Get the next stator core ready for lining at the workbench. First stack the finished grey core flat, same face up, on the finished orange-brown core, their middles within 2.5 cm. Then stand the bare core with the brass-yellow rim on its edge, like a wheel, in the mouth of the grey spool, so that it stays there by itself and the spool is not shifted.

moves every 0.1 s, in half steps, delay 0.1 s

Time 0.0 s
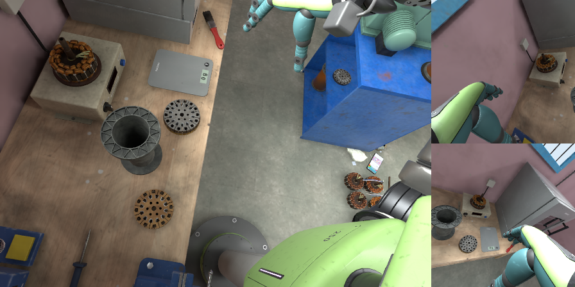C568 R537587329500600500429500571096t515488623i521606624m504606625r487607622l472604602e636564328 L421589275500600500570500429096t515512623i521394624m504394625r487393622l472396602e452565177

hold
Rt500499499i500502499
Rt500492497i500509496m500505498r500503499
Rt498485492i500513493m500514492r500510495l499505497
Rt499480487i500521486m500519487r500514491l499511492
Rt500483487i500519485m500518486r500520485l498518484
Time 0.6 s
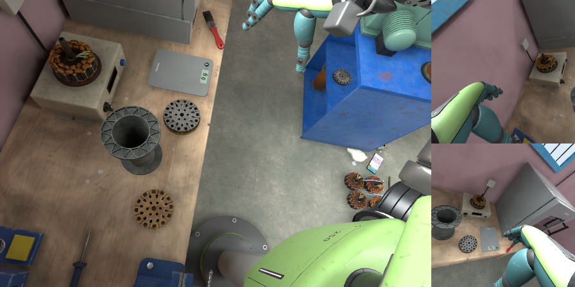C568 R537587329500600500429500571096t515481620i521610622m504611623r487610620l472605602e636564328 L421589275500600500570500429096t515512623i521394624m504394625r487393622l472396602e452565177

Rt499490490l499514487
Rt501496494m500506494r500510491
Rt501498498l499505495
Ri500501499m500501499l499503496
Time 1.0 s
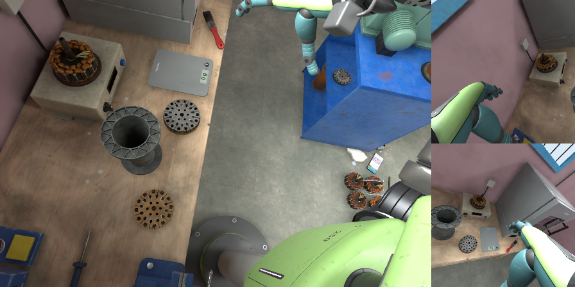C568 R537587329500600500429500571096t514464607i521629608m504629609r487629606l470622587e636564328 L421589275500600500570500429096t515512623i521394624m504394625r487393622l472396602e452565177

R497508502500498500500
R492518503500496500500
R486534508500494500500
R478550511499490498500
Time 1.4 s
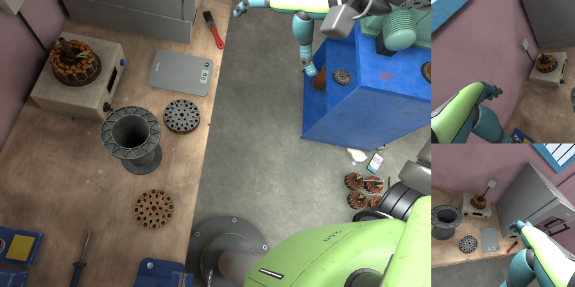C568 R536589330500600500428500570096t515463607i521630607m504630608r487631604l470623585e636565328 L421589275500600500570500429096t515512623i521394624m504394625r487393622l472396602e452565177

R471568514499486498500
R463584518500484500500e484530525
R460594520500482500500e480534527
R458598521499480498500e474538529
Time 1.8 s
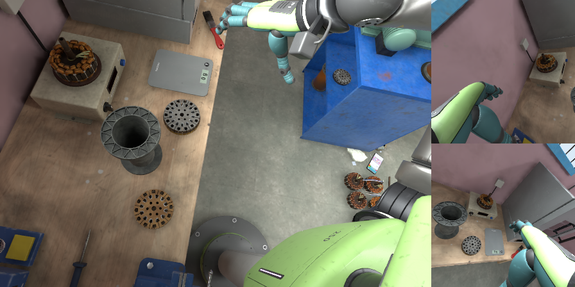C568 R530603333501600500422501563096t515463607i521630607m504630608r487631604l470624585e633571333 L421589275500600500570500429096t515512623i521394624m504394625r487393622l472396602e452565177

R457598522499480498500e472540529
R457598522500482500500e470542527
R457600522500482500500e468544527
R457600522499480498500e466546525
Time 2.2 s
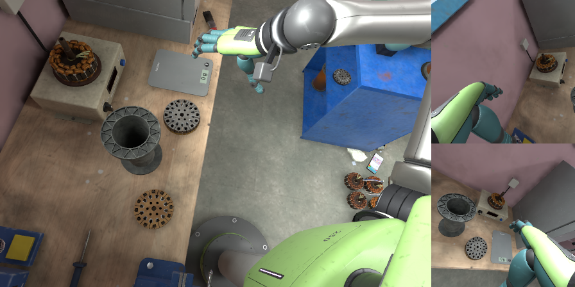C568 R521624338502600499414502551096t515463607i521630607m504630608r487631604l470624585e626579339 L421589275500600500570500429096t515512623i521394624m504394625r487393622l472396602e452565177

R458598521499480498500e462548523
R458598521500480500500e461548522
R457600522500480500500e459550518
R457600522500480500500e456552518
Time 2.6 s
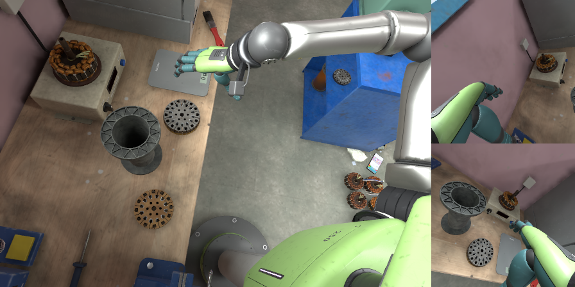C568 R512645342504600499407504537096t515463607i521630607m504630608r487631604l470624585e618589345 L421589275500600499570500429096t515512623i521394624m504394625r487393622l472396602e452565177

R458600521500482500500e455554514
R458598521500482500500
R464594519500484500500
R469588516500486500500
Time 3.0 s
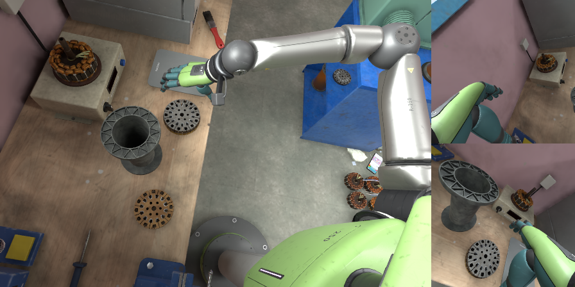C568 R503667347505600499403505523096t515463607i521630607m504630608r487631604l469624585e608601348 L421589275500600499570500429096t515512623i521394624m504394625r487393622l472396602e452565177

R478578511500490500500
R488566507500494500500
R495548504
R500530500
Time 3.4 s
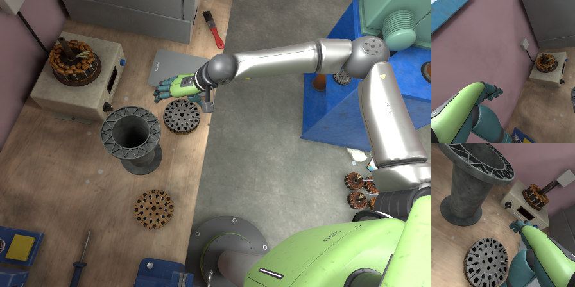C568 R498684349505600499401505515096t515463607i521630607m504630608r487631604l469624585e601611348 L421589275500600499570500429096t515512623i521394624m504394625r487393622l472396602e452565177

R500516500
hold
hold
R502502499
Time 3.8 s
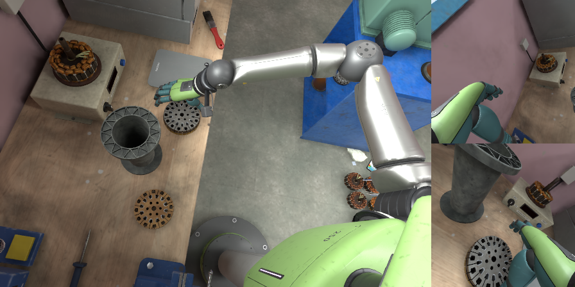C568 R498689350505600499401505515096t515463607i521630607m504630608r487631604l469624584e601614349 L421589275500600500570500429096t515512623i521394624m504394625r487393622l472396602e452565177

R502510496
R504524492
R506538491e494510499
R506548491
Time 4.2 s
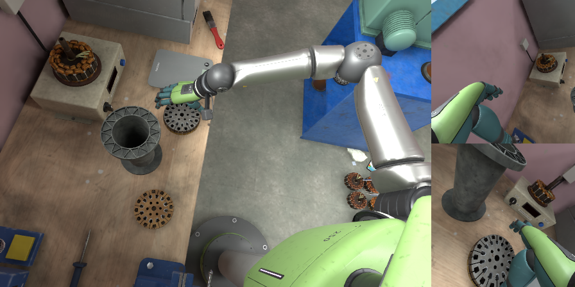C568 R498692348505600499401505515096t515463607i521630607m504630608r487631604l469624584e601615349 L421589275500600500570500429096t515512623i521394624m504394625r487393622l472396602e452565177

R502550493
R502550496
R502542499
R502536499
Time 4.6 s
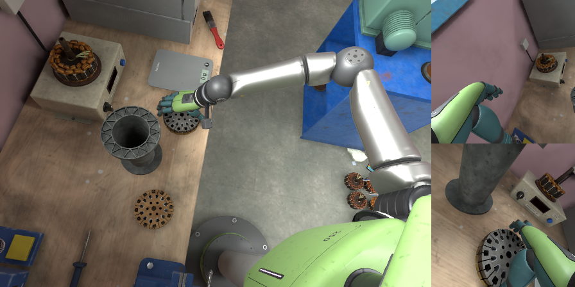C568 R499703347505600499401505515096t515463607i521630607m504630608r487631604l469624584e599619348 L421589275500600500570500429096t515512623i521394624m504394625r487393622l472396602e452565177

R500526500502500499500
R500518500
R500508500
hold
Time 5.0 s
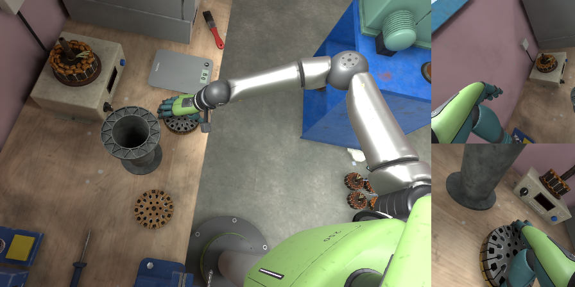C568 R499707347505600500401505515096t515463607i521630607m504630607r487631604l469624584e598623348 L421589275500600500570500429096t515512623i521394624m504394625r487393622l472396602e452565177

hold
R512504499t499500500m500500501
R524502495
R538498494i500498501
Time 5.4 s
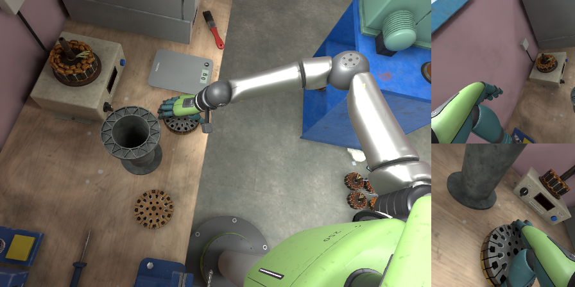C568 R500707347504600500401504515096t515463607i521632605m504632607r487631604l469624584e599623348 L421589275500600500570500429096t515512623i521394624m504394625r487393622l472396602e452565177

R548496494t500500499i500496503
R551494494m500496503
R546492495t501500500i499495504m500495503r501498502
R538488497m500494503
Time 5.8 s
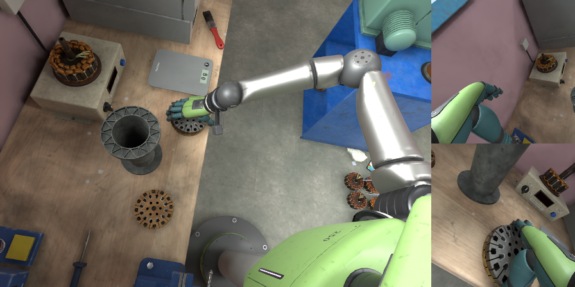C568 R508706345506600500401506515096t515463606i522632605m504634607r487632603l469624584e606621349 L421589275500600500570500429096t515512623i521394624m504394625r487393622l472396602e452565177

R530484497m500493502r501497503
R529484496i498496503
R534488495r500499501
R539494496m500494503
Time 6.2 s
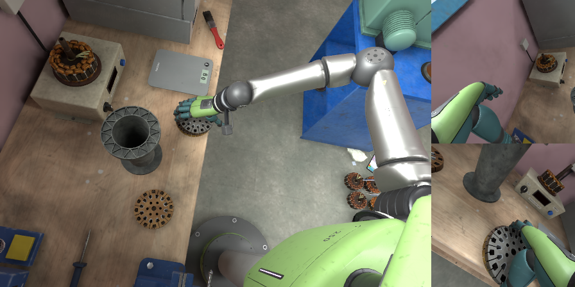C568 R514703345506600500401506515096t515463606i521629608m504631608r488631605l469624584e612619349 L421589275500600500570500429096t515512623i521394624m504394625r487393622l472396602e452565177

R541496494m500496502
R534498495i500499500
R523498498i500500499r500500499
R513498500i500502499
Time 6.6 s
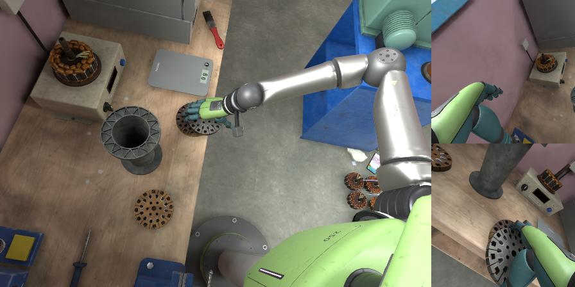C568 R521703343506600500401506515096t515463606i520627609m504630608r488630605l469624584e619618349 L421589275500600500570500429096t515512623i521394624m504394625r487393622l472396602e452565177

Ri501502499
Ri501502499
Rm499498501
hold
R500500500501500504500
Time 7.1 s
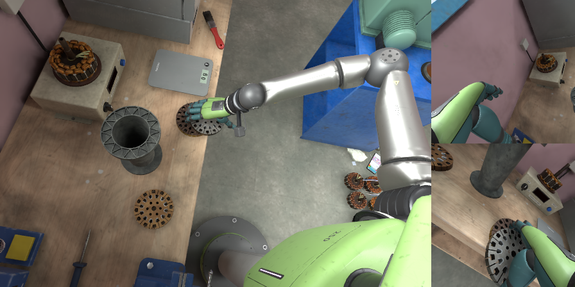C568 R522703343506600500401506515096t515463606i521629607m504629609r488630604l469624584e621618349 L421589275500600500570500429096t515512623i521394624m504394625r487393622l472396602e452565177

R500498500502500509500m500499500
R503496500501500514500
R503496500503500520500t500501500m501500500r500498502l500499501
R504498499505500526500t500504503i500498502m500500501r500494506l502496505
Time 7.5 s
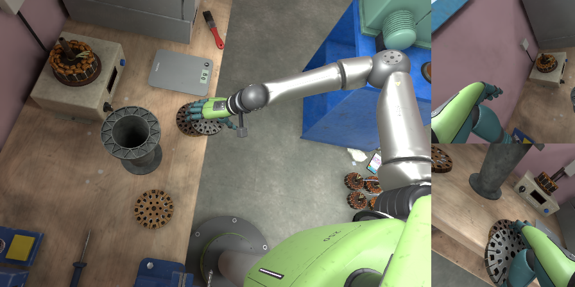C568 R522702344500600500401500515096t515463606i521630607m504628609r488630604l469624584e624620349 L421589275500600500570500429096t515512623i521394624m504394625r487393622l472396602e452565177

R506498501506500531500t500509506i499494503m500498501
R508498501504500532500t500518511i499489506m500495502l501498502
R513500500504500535500t500499500i500498502m500499502l501498502
R516502501505500536500t500500502i500496505m500495506r500494504l501495504
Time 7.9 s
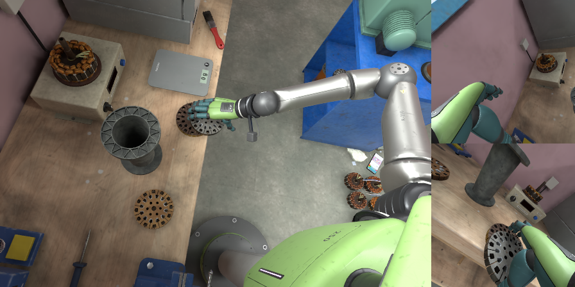C568 R522701344479598504404478515096t515472612i521624610m504626610r488625610l471620589e635628346 L421589275500600500570500429096t515512623i521394624m504394625r487393622l472396602e452565177

R517502502506500535500t500501503i500494507m500491509r500492506l501494506
R517502502506500535500t500508506i500489508m500488509r500489507l500492507e564588445
R514502502506500535500t500509505i500489507m500488508r500494504l500496504e556594438
R515504504505500534500t500507503m500489506r500495503l500495504
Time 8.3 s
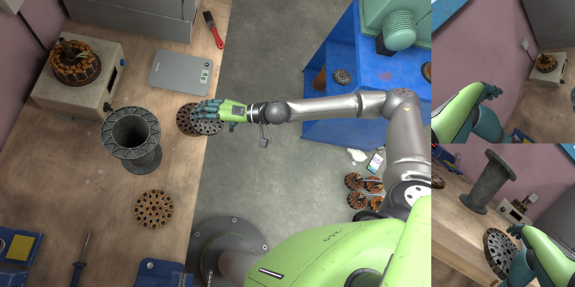C568 R524701344454588507413453513096t515475617i521617618m504618619r488617616l472614595e649645337 L421589275500600500570500429096t515512623i521394624m504394625r487393622l472396602e452565177

R515504504504500535500t500505502i500493504m500494503r500494504l500494504
R512504503505500534500t500505503i500490504m500491502r500489504l500491506
R510506503507500532500t500506503i500488503r500488503l500492505
R507506502506500531500t500507503i500489502m500490501r500489501l500492505e505552454
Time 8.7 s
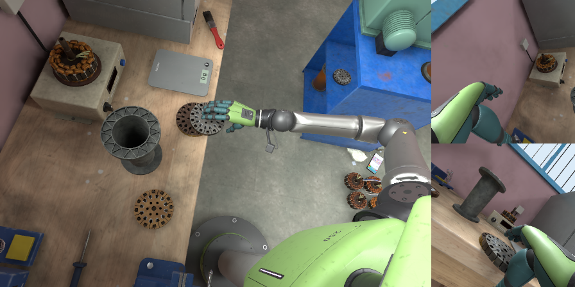C568 R527701345433574510427432511096t515483620i521607623m504607624r488609620l472606601e657662323 L421589275500600500570500429096t515512623i521394624m504394625r487393622l472396602e452565177

R505504504504502529500t500510503i500492501m500492501l501494503e499538466
R504502505503502528500t500508502i500494500m500488500r499491500l501495502e495532474
R504504502502500526500t500507501i500493500m500488500l501494503e491532474
R504504502504500525500t500507500i500489500m500488500r500489500l500499500
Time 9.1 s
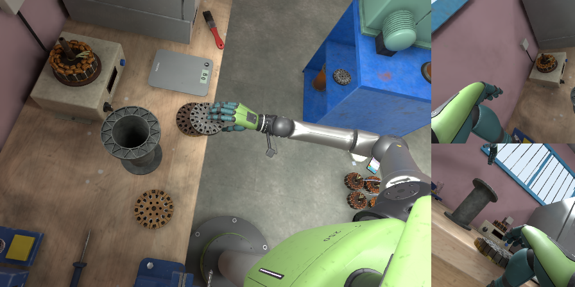C568 R528701346419557513444418508087t515493624i521595625m504596625r488597621l472597606e658671315 L421589275500600500570500429096t515512623i521394624m504394625r487393622l472396602e452565177

R502502503504500525500t500510500i500488500m500489500r500488500l500496502
R501502502504500522500t500512500i500489500m500495500r500488500l500492502
R501504502503500518500t500512500i500495500m500494500r500494500l500486502
R500502500502500513500t500512500i500493500m500491500r500493500l500485501
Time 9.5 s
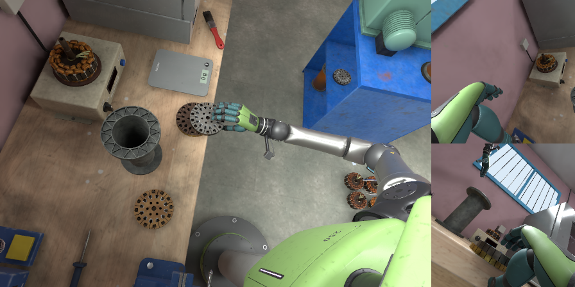C568 R528701346410541514459409506063t515504624i521581625m504582625r487583621l473592608e655677310 L421589275500600500570500429096t515512623i521394624m504394625r487393622l472396602e452565177

R500500500502500509500t500511500i501490500m500488500r500489500l500488500
Rt500511500i501495500m500495500r500493500l500495500
Rt500510500i500495500m500495500r500495500l500494500
Rt500505499i500496499r500494500l500492500
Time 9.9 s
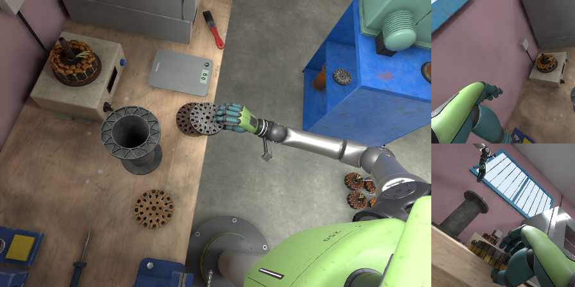C568 R528701347407534515466406505039t515518624i521572625m504572625r487572622l473576609e653679309 L421589275500600500570500429096t515512623i521394624m504394625r487393622l472396602e452565177

Rt501517496i499487498m500492499r500493500l500491500
Rt500502500i500497500m500497500r500497500l500498500
Rt499501501i500498501m500495500r500495500l500495500
Rt499493502i500499501m500496501r500495500l500495500
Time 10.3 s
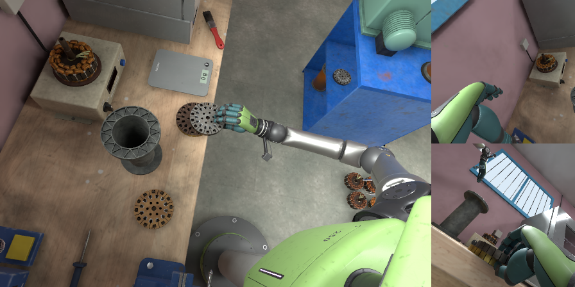C568 R528701347407534515466406505019t516531623i521563624m504566625r487566622l472568609e653679309 L421589275500600500570500429096t515512623i521394624m504394625r487393622l472396602e452565177

Ri500496500l500495500
Ri500495500m500495500r500495500l500495500
Ri500495500m500494500r500495500l500495500
Ri500495500m500499500r500495500l500495500
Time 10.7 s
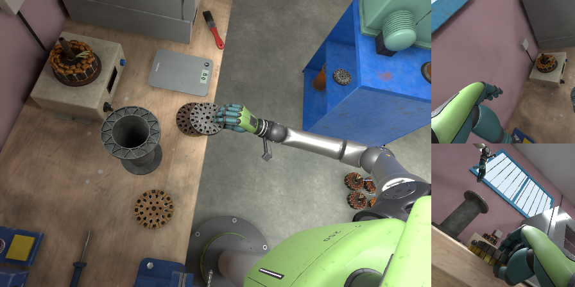C568 R528701347407534515466406505023t515524624i521562625m504562626r487561622l472563609e653679309 L421589275500600500570500429096t515512623i521394624m504394625r487393622l472396602e452565177

Rt502517496i500493498m500496498
Rt504534488i499485493m500492495r501495498
Rt505544479i499479489m500488494r501493497
Rt505538481i499479490r501492497
